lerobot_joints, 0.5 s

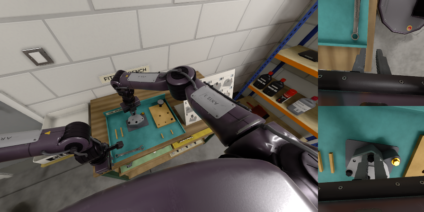R joints 85 -6 -109 48 -73 9 127, 556 30 891, 0 0 -100, 33 -94 0, 11. L joints 97 49 -124 134 -65 -17 -95, 292 180 898, 0 0 -100, -100 -9 0, 20. Torso joints 786. Base. Camera 127 -20 1489, 58 -18 -79, -29 -96 0
{"right_j1.pos": 85.1, "right_j2.pos": -6.1, "right_j3.pos": -108.7, "right_j4.pos": 47.8, "right_j5.pos": -73.0, "right_j6.pos": 8.5, "right_j7.pos": 126.8, "right_grip.pos": 10, "left_j1.pos": 96.7, "left_j2.pos": 48.9, "left_j3.pos": -124.1, "left_j4.pos": 134.2, "left_j5.pos": -65.3, "left_j6.pos": -16.6, "left_j7.pos": -94.6, "left_grip.pos": 18, "t1.pos": 785.5, "forward.pos": 0.0, "left.pos": 0.0, "turn_left.pos": 0.0}

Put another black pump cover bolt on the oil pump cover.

{"right_j1.pos": 84.0, "right_j2.pos": -6.0, "right_j3.pos": -106.5, "right_j4.pos": 46.8, "right_j5.pos": -74.1, "right_j6.pos": 6.4, "right_j7.pos": 143.5, "right_grip.pos": 24, "left_j1.pos": 96.6, "left_j2.pos": 48.8, "left_j3.pos": -124.2, "left_j4.pos": 134.1, "left_j5.pos": -65.2, "left_j6.pos": -16.7, "left_j7.pos": -94.6, "left_grip.pos": 18, "t1.pos": 786.0, "forward.pos": 0.1, "left.pos": 0.0, "turn_left.pos": 0.0}
